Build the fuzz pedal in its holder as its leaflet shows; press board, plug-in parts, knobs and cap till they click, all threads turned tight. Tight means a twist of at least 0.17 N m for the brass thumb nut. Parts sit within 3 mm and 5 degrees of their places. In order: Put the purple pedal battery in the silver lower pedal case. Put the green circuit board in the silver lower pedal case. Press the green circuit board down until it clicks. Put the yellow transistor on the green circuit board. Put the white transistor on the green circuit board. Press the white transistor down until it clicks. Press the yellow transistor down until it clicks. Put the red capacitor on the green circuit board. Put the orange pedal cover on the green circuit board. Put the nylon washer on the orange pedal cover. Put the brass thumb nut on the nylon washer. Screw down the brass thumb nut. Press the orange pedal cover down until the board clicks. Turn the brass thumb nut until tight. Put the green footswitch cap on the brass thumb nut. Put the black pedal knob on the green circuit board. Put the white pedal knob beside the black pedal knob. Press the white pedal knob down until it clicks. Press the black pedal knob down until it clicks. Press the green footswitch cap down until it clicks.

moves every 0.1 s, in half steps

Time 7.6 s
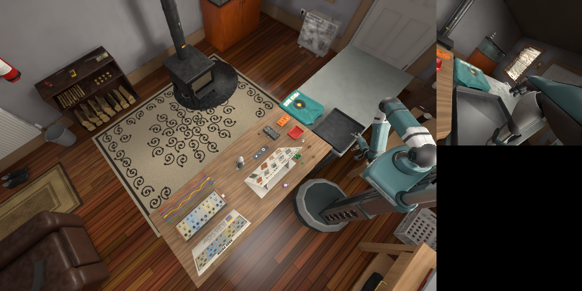C565 R731846404498588547504453588096t515488623i521606624m504606625e735750417

hold
Rm500498500
Ri498500500m500481499
Ri496500500m500456485
Ri495500500m501444462
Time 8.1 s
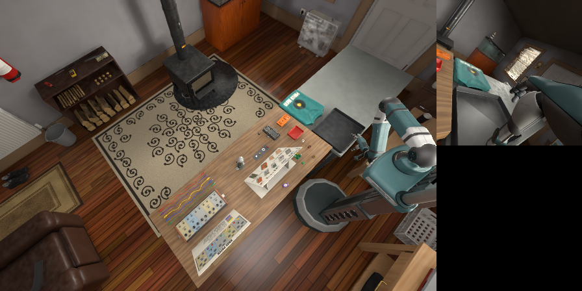C565 R731846404498588547504453588087t515488623i519605624m504574619e735750417

Rm502457456
Ri498500500m502480467
hold
Rm501498493
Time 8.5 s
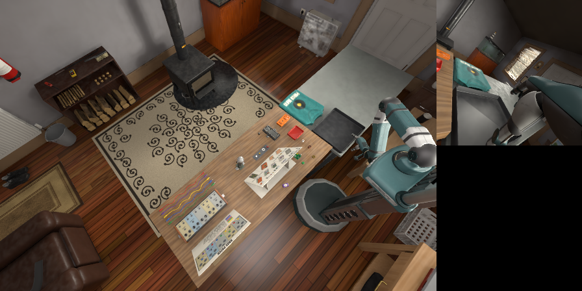C565 R731846404498588547504453588072t515488623i516605624m506543578e735750417

Rt500501500i499499500m500500495
R482498502500492500500t500511501i499489501
R452498502498480498500t500512501
R428498504496470496500t500515501i500485501
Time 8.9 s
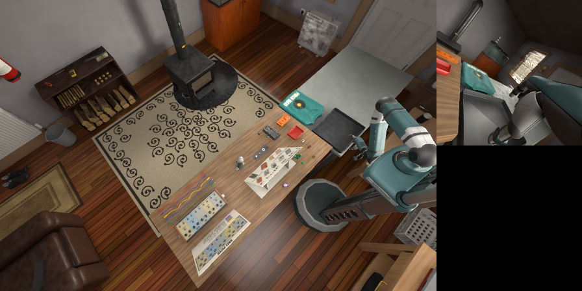C565 R724846405494589545494454589056t515498624i515595625m506544574e729749417

R416496505496466496500t500513500i500487500
R410494502498464498500t500513500i500487500
R405494498498464498500t500513500i500488500
R403494490496462498500t500512500i500488500
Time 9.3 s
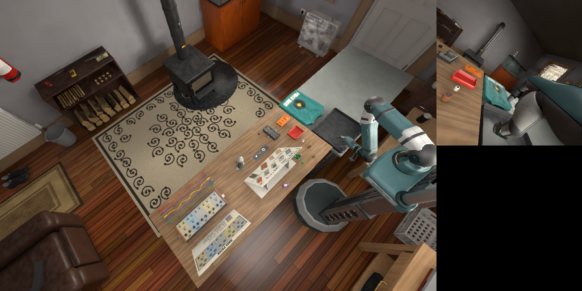C565 R704845405485590540470457585033t515513624i515579625m506544574e708742414

R402494482496462498500t500510500i500495500
R403494472498462498500t500502500i500495500
R404494462498462498500t500502500
R406492454498464498500t500498500i500499500
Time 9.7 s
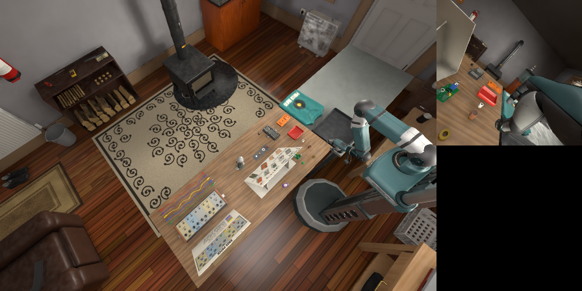C565 R684844398476591533446459574024t515519624i515573625m506543574e687735404

R407492448498464498500t500509499i501491499m500500499
R409492444498464498500t500501500i500499500m500500501
R411492439498464500500t501509498i501491498m500500499
R414492433496466500500t500499500i500503500m500500501
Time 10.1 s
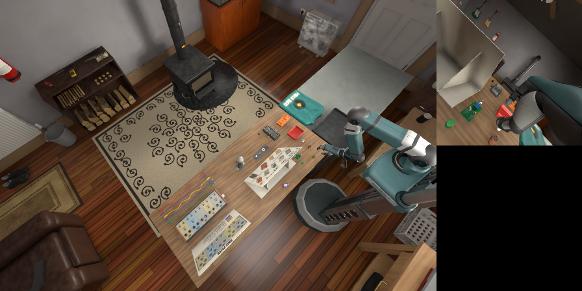C565 R664842385470592525428461557016t516525624i516567624m506543574e670729389

R418492429496466498500
R421494424498466498500i499505501
R425494422498466498500
R427492418498468498500
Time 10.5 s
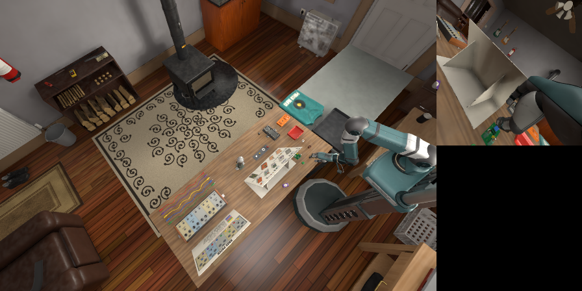C565 R647841369466593516415463538020t515523624i515572625m506543574e659722371

R429492416498468498500
R431494416498470498500
R433494415498472498500
R434494413500472500500
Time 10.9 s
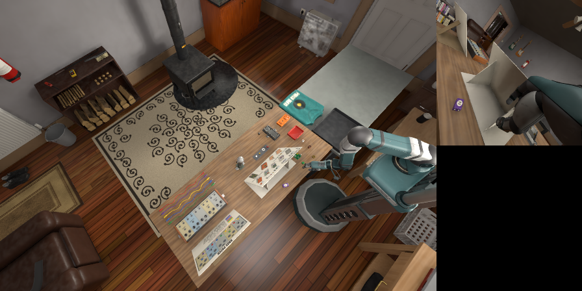C565 R633840351465594507408465519020t515522624i515572625m506543574e654716352

R436494411500472500500
R438496409498474498500
R438494409498476498500
R443494415500478498500
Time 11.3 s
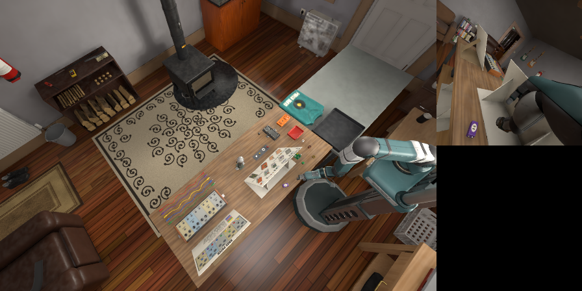C565 R619839332466594501406466502020t515522624i515572625m506543574e653712336

R449496422500480500500
R465496443498486500500
R486498473
hold
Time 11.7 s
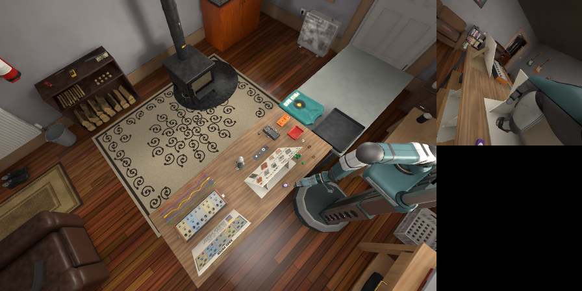C565 R613838322466594498406466494020t515522624i515572625m506543574e653710328

hold
R500500498500500500500
R500500498
R504500506
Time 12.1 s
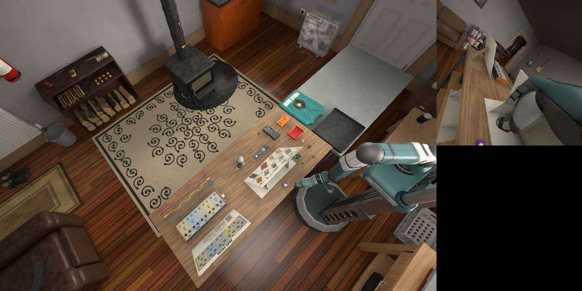C565 R613838322466594498406466494020t515522624i515572625m506543574e653710328

R518500529500506500500
R534500551500512500500
R550500572500518502500
R559500585500522502500
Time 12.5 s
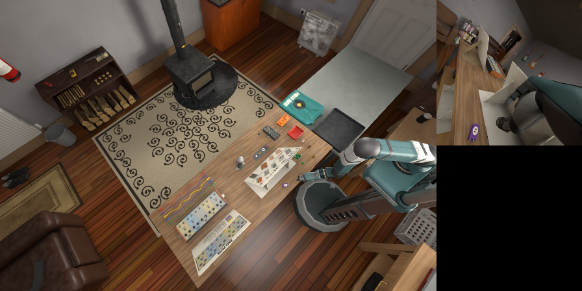C565 R622838334466594501406465504020t515522624i515572625m506543574e653711335

R564500593500526502500
R564502595500528502500
R566502593500528502500
R566502593502528502500
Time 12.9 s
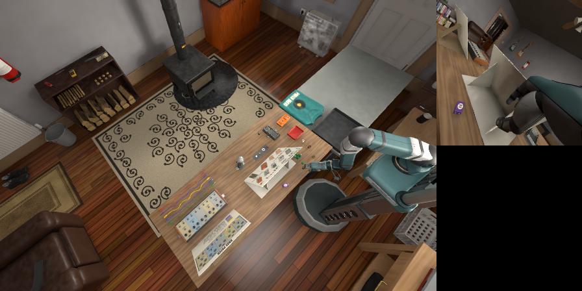C565 R635838354465593508410464523020t515522624i515572625m506543574e654715351

R566502593502530500500
R568504593500532500500
R570504590502534502500
R572504590502534502500
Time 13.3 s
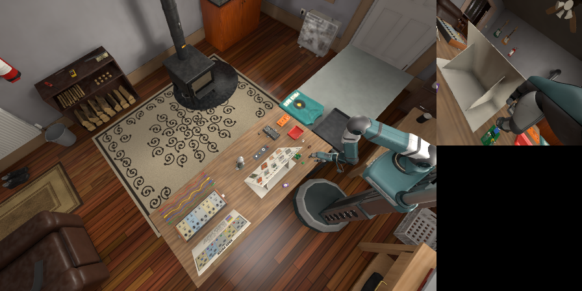C565 R650839373467593517418463544020t515522624i515572625m506543574e659719370

R574504588502534500500
R578504586502536500500
R579504584502536500500
R581504581500536500500
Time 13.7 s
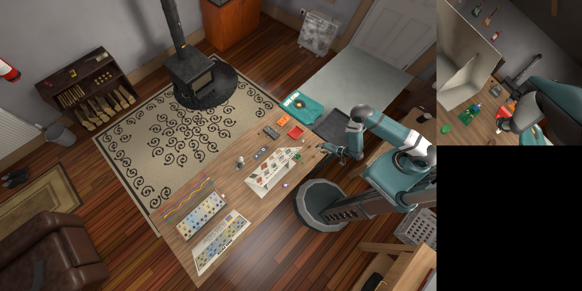C565 R666840391472593525432463563020t515522624i515572625m506543574e671722388

R583502577500536500500
R587502575502536500500
R590504571502536500500
R592504566500538500500
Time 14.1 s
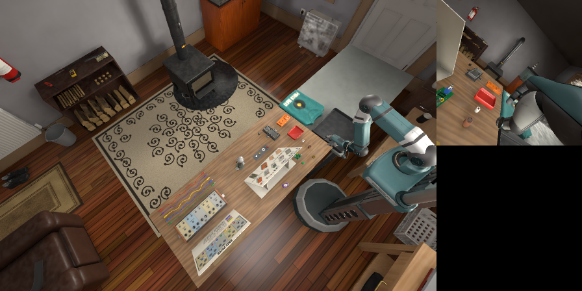C565 R684840407480593532452462579020t515522624i515572625m506543574e688724404

R596504562498538500500
R601504556498538500500
R605506549500538500500
R606506543500538502500
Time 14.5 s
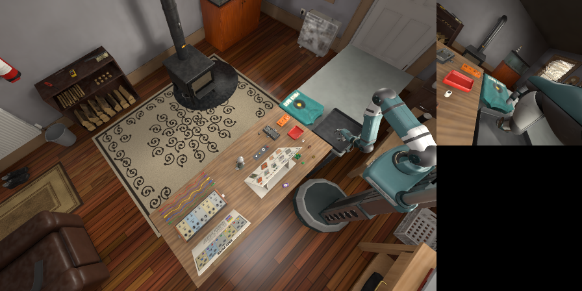C565 R706842419488593535477463590020t515522624i515572625m506543574e708724414

R607506535498538502500
R611506529498538502500
R612506523498540504500
R614506514498540504500
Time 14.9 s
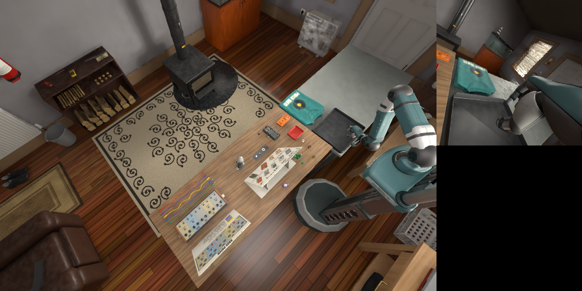C565 R729843424495593536505464593020t515522624i515572625m506543574e731725418

R615506506500538504500
R614506498500538504500
R613506488500538504500
R613506482500538504500
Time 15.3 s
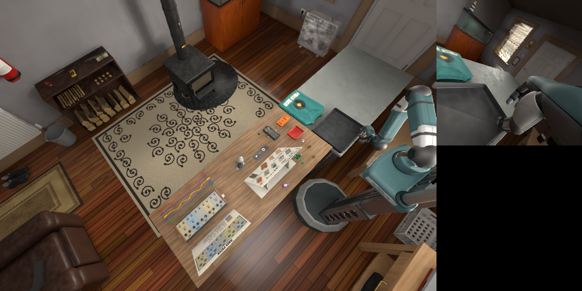C565 R753844424503593536532465588020t515522624i515572625m506543574e753725416

R612506476500538504500
R612506470500538504500
R609506463500538504500
R607506457500538504500
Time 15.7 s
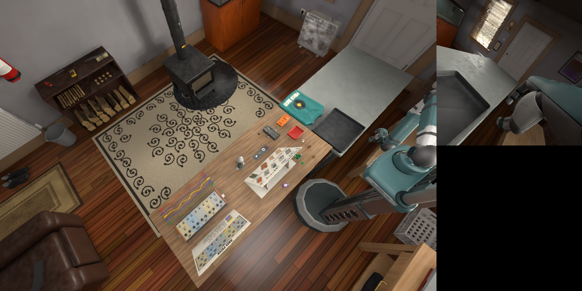C565 R777846417509593535557466575020t515522624i515572625m506543574e774726408

R602506449500538504500
R600504443500536502500
R597504440500536502500
R595506436500536504500
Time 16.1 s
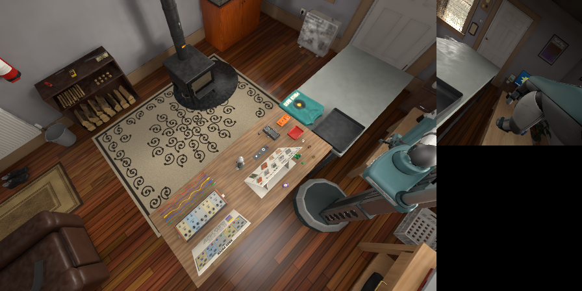C565 R798847406515593532576468556020t515522624i515572625m506543574e792725396

R591506434500536504500
R587504434500534502500
R577504441500528502500
R564504450500522502500
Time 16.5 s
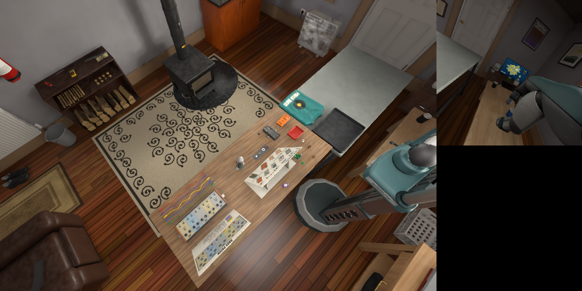C565 R816848393520594529588470537020t515522624i515572625m506543574e804724381

R538502471500514500500
hold
hold
hold
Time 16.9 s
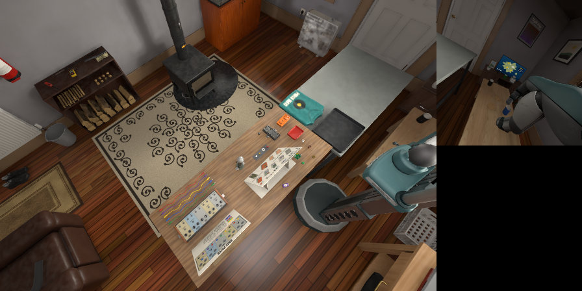C565 R819848391521594528589470534020t515522624i515572625m506543574e807724377

B500500502
B500500506
B499500512
B498500519
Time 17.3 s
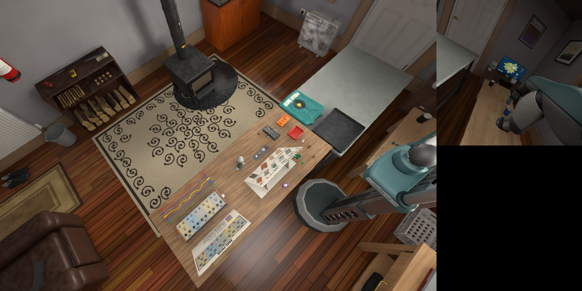C565 R817848392520594529588470536020t515522624i515572625m506543574e806724378

B498500525
B498500530
B498500536
B497500542
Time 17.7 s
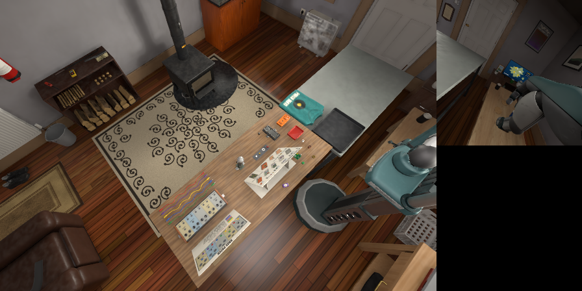C565 R810848398517594530584470544020t515522624i515572625m506543574e801724383

B497500547
B497500551
R498500502 B496500556
B496500561
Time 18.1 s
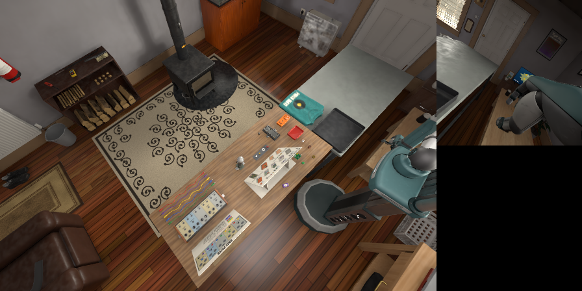C565 R798848407512594533576470557020t515522624i515572625m506543574e792724390

R500500500500500500500 B496500565
B495500569
B495500573
R500498500 B495500576
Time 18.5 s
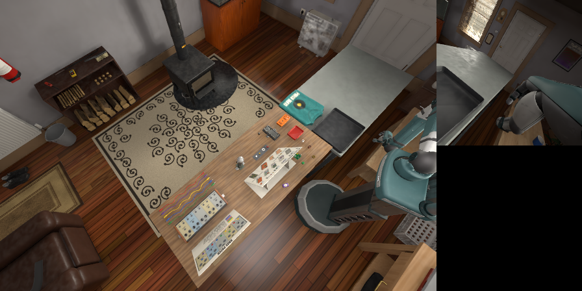C565 R779848415505594535562470572020t515522624i515572625m506543574e778724397

B495500578
R498500500 B494500580
B494500583
B494500584
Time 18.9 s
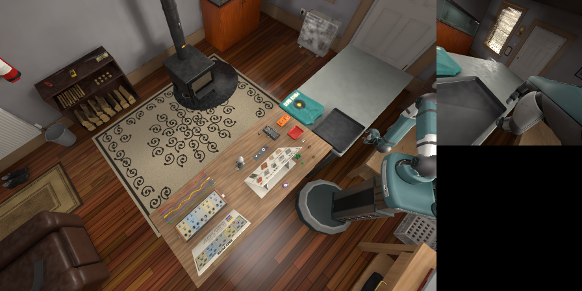C565 R757848419496594535543470585020t515522624i515572625m506543574e760724401

B494500585
B494500586
B494500587
B494500586
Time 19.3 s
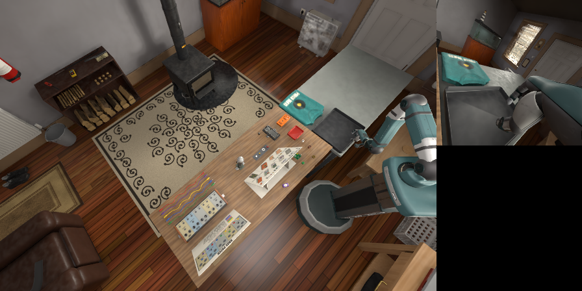C565 R733848418488594533520470593020t515522624i515572625m506543574e740724401

B494500585
B494500584
B494500583
B494500581
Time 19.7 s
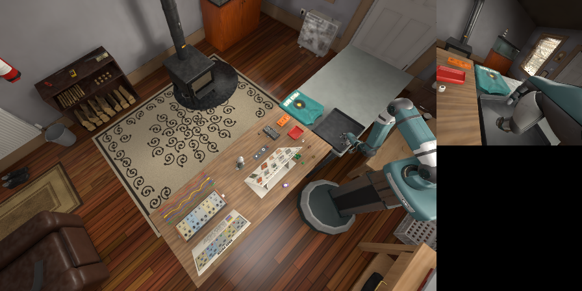C565 R710848410480594529496470595020t515522624i515572625m506543574e722724396

B495500578
B495500575
B495500572
B495500569
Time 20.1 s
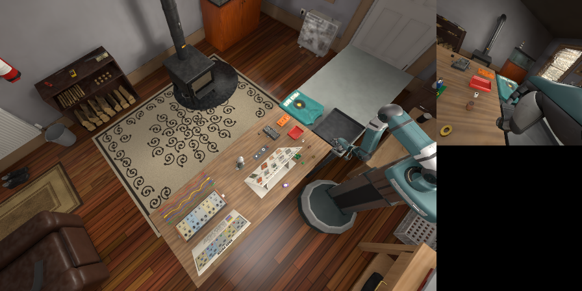C565 R692848399474594523475470592020t515522624i515572625m506543574e706724387

B495500564
B495500559
R500500500 B496500555
B497500550
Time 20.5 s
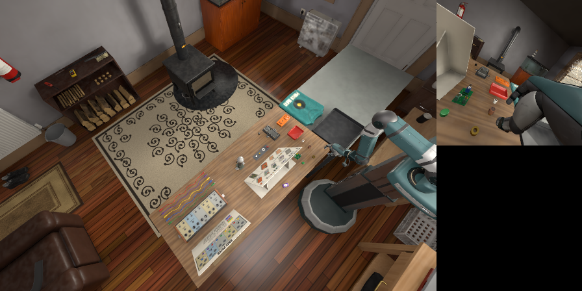C565 R681848388470594519459470586020t515522624i515572625m506543574e696724378

B497500544
R500500500 B497500539
B497500534
B498500528
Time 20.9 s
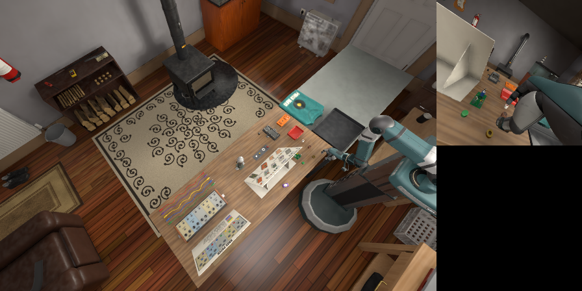C565 R674848380468594515450470581020t515522624i515572625m506543574e690724371

B498500521
B499500515
R500500502 B499500510
B500500504
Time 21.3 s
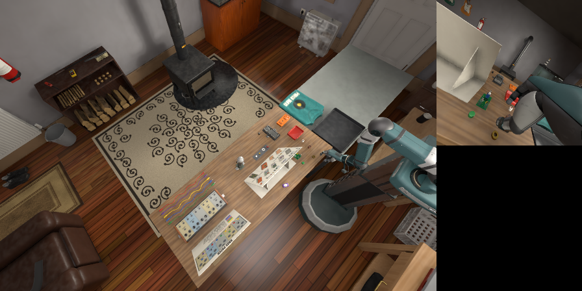C565 R672848376468594514446470579020t515522624i515572625m506543574e688724368

B505500500
B514500497
B524500495
B533500493
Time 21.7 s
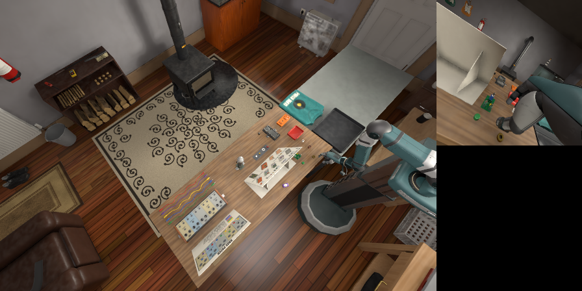C565 R667848371468594514446470579020t515522624i515572625m506543574e684724364

B542499491
B550499491
B556499492
B561499493
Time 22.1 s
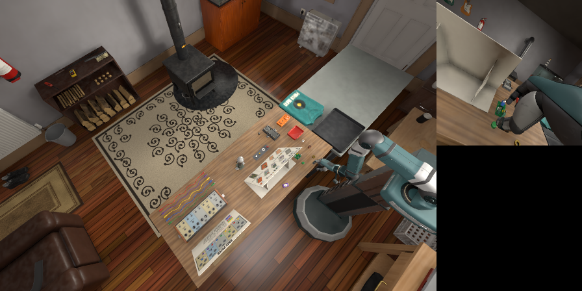C565 R653848358468594515448470580020t515522624i515572625m506543574e671724351

R500500498 B565499492
B568499493
B569499492
B568499492
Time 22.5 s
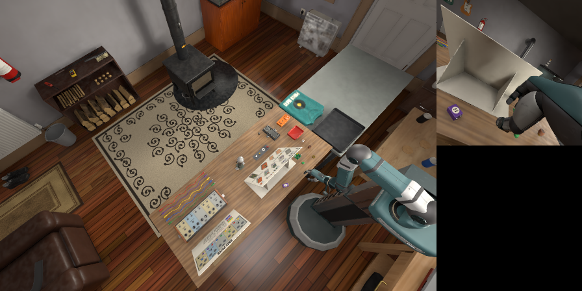C565 R633848339469594516451470582020t515522624i515572625m506543574e651724333

B566499493
B562500494
B557500494
B550500493
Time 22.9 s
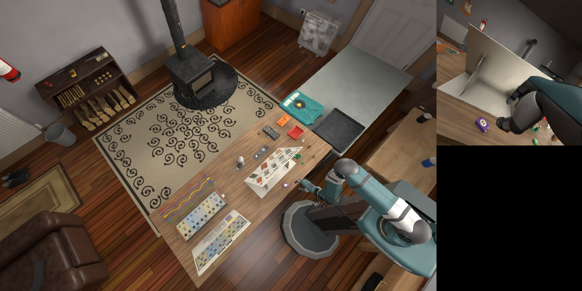C565 R615848323469594516452470583020t515522624i515572625m506543574e632724315

B543500494
B534500495
B525500496
B515500498
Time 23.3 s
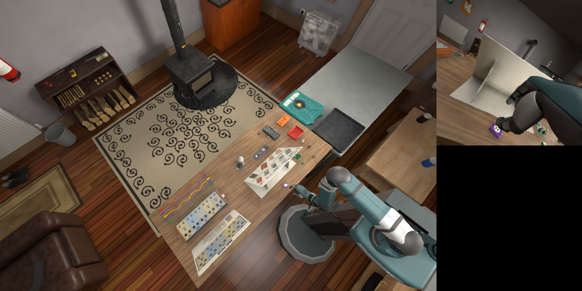C565 R605848315469594517453470583020t515522624i515572625m506543574e621724306

hold
hold
hold
hold
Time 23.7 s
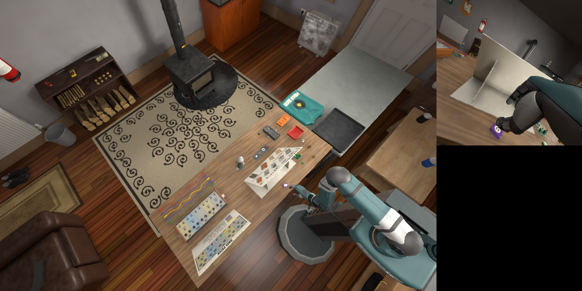C565 R605848315469594517453470583020t515522624i515572625m506543574e620724306

hold
hold
hold
hold
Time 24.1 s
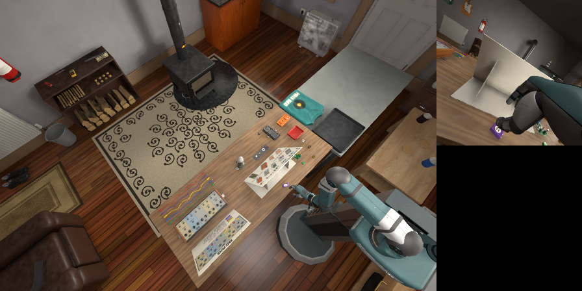C565 R605848315469594517453470583020t515522624i515572625m506543574e620724305

hold
R500504502498502500500
R503524516492506499500
R505548532484512497500
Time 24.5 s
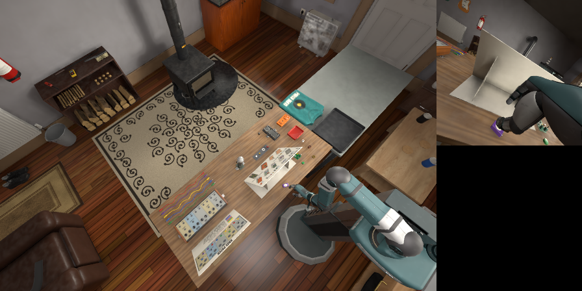C565 R605852317470594514456474586020t515522624i515572625m506543574e621725306

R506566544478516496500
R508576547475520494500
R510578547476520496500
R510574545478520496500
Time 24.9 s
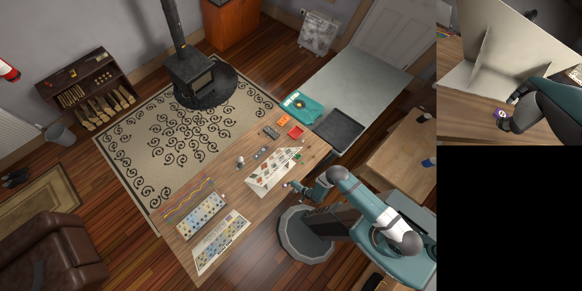C565 R607869327474597500469491595020t515522624i515572625m506543574e625733310

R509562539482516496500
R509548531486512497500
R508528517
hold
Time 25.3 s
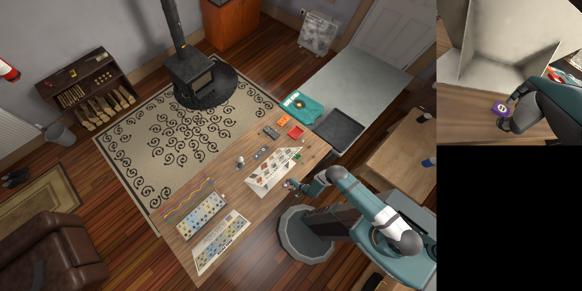C565 R608878331475597494475500597020t515522624i515572625m506543574e628739312

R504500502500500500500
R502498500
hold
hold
